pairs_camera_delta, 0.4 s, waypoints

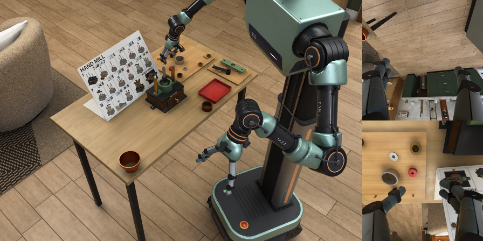R -65 -346 2050, -18 55 81, -65 56 -52, 69, tips 0 -44 145, 12 42 146, -12 42 147. L 106 168 1173, -36 79 49, 52 61 -59, 126, tips 0 75 145, 12 -74 147, -12 -74 147. Base. Camera 1382, -2 -69 -73

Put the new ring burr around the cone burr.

R: position x=+59 y=-33 z=+107 rotation rx=+4.4 ry=+16.5 rz=+21.0 grip=+1 thumb thumb_x=+0 thumb_y=+0 thumb_z=+0 index index_x=+0 index_y=+0 index_z=+0 middle middle_x=+0 middle_y=+0 middle_z=+0 | L: position x=+0 y=+0 z=+0 | base forward=+0 left=+0 turn_left=+0.0
